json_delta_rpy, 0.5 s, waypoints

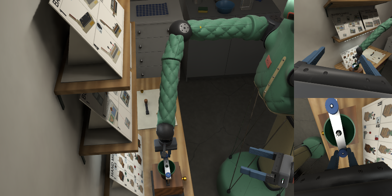R 745 249 203, 0 1 -100, 100 -1 0, 26. L 528 610 683, 82 -55 -16, -57 -74 -35, 110. Base. Camera 862 1073 1495, -4 -70 -72, -99 10 -5

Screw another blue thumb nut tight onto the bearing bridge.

{"right": {"position": {"x": -0.5, "y": 0.2, "z": 0.6}, "rotation": {"roll": -0.1, "pitch": 0.1, "yaw": -2.5}, "grip": 0.37}, "left": {"position": {"x": 0.2, "y": -0.4, "z": 0.2}, "rotation": {"roll": 0.1, "pitch": -0.1, "yaw": 0.0}}, "base": {"forward": 0.2, "left": -0.1, "turn_left": 0.0}}
